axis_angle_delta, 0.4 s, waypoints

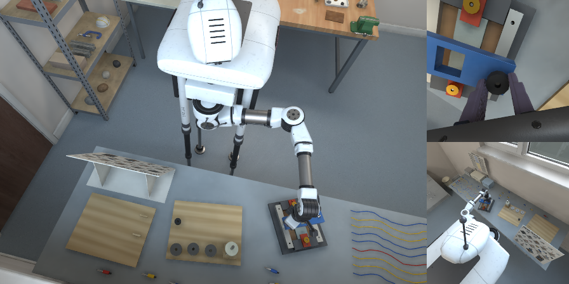R 567 448 138, 0 0 -100, 83 -56 0, 30. Base. Camera 888 140 1284, -48 -8 -87, -22 98 3

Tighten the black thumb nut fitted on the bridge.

position: 0.2 0.0 -0.1; rotation: 0.00 -0.01 -1.00 54.5; gripper: 0.0
base: 0.0 0.0 0.0
